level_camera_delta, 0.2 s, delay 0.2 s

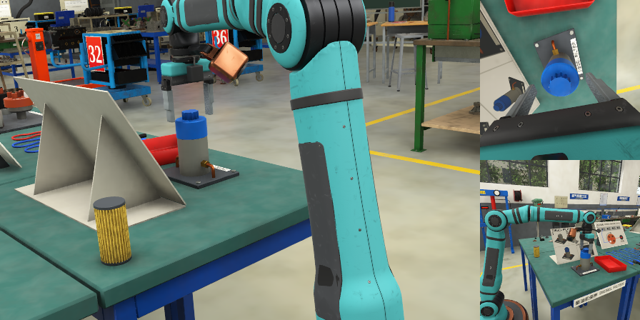R -132 267 1349, 0 100 -1, 79 0 62, 96. Base. Camera 423, -2 28 96, 100 6 0

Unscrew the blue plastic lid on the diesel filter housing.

R501533500501500500460 B500500500
